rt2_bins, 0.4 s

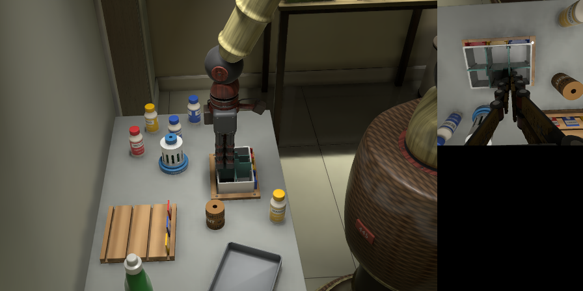R 407 -300 79, 1 0 -100, 41 91 0, 2. Base. Camera 797 497 914, -32 -68 -66, -90 44 -2

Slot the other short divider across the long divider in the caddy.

0 128 128 120 128 128 128 255 128 128 128
